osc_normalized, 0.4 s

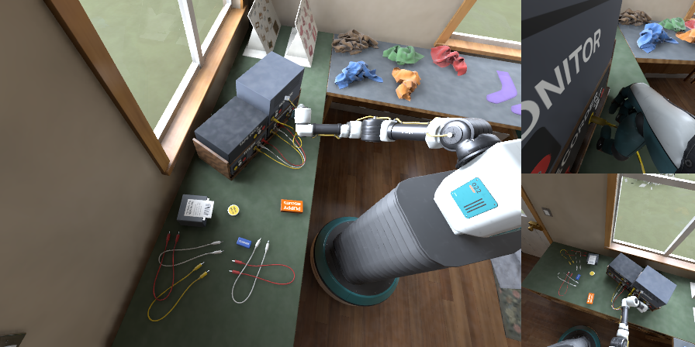R 346 -719 63, 29 -35 -89, -76 -65 0, 11, tips 17 28 106, 17 66 108, 7 44 74, -10 40 65, -22 40 58. Base. Camera 730 124 1054, -13 -46 -88, -98 20 3

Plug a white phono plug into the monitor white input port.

[-0.009, 0.396, 0.198, 0.026, 0.048, 0.247, 0.77, 0.000, 0.000, 0.000, 0.000, 0.000, 0.000, 0.000, 0.000, 0.000, 0.000, 0.000, 0.000, 0.005, 0.000, 0.008, 0.000, 0.000, 0.000]
